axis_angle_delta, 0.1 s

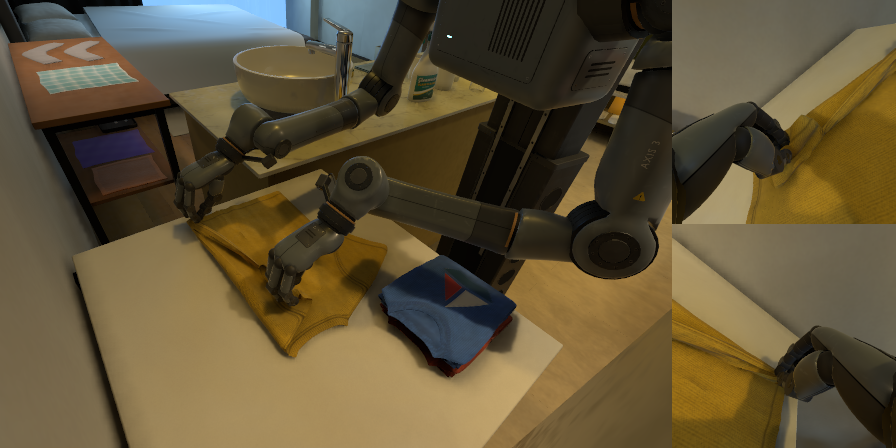R 597 -192 811, 25 6 -97, 94 20 26, 0, tips 18 48 119, 24 55 124, 6 56 124, -13 52 121. L 495 66 811, 18 5 -98, -96 -22 -19, 0, tips 18 -46 120, 25 -59 125, 6 -57 124, -13 -53 121. Base. Camera 615 430 1274, -38 -67 -64, -89 45 6

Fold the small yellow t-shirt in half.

right position: 0.0 0.0 0.0; thumb: 0.3 1.5 -0.7; index: -0.1 -1.2 -0.5; middle: 0.0 -0.6 -0.3; ring: 0.0 0.0 0.0
left position: -0.6 -0.2 0.0; rotation: 0.38 -0.92 0.00 0.7; thumb: 0.2 -1.7 -0.8; index: -0.1 1.6 -0.6; middle: 0.0 0.7 -0.4; ring: 0.0 -0.1 0.0
base: 0.0 0.0 0.0
